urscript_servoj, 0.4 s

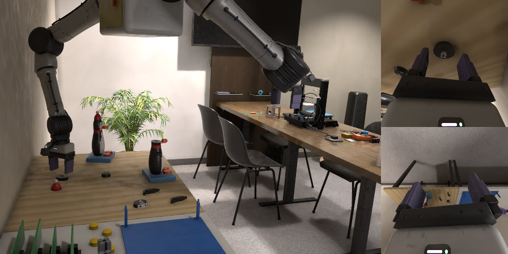R joints 46 20 -56 87 48 -100 51, 536 -103 1136, 0 0 -100, 0 -100 0, 94. L joints -60 31 -32 86 -33 -26 112, -212 293 846, 0 0 -100, -64 76 0, 63. Torso joints 653. Base. Camera -377 -1110 1323, 45 87 -22, 89 -45 4
servoj([0.8083, 0.3538, -0.9836, 1.5209, 0.8403, -1.7404, 0.8847]) # right
rq_move(0) # right
servoj([-1.0459, 0.5378, -0.5596, 1.5021, -0.5737, -0.4604, 1.9491]) # left
rq_move(84) # left
set_torso([0.653])
set_base([0.000, 0.000, 0.0000])

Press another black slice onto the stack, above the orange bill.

servoj([-0.9819, 0.4935, -0.5593, 1.3904, -0.5786, -0.4097, 1.9410]) # left
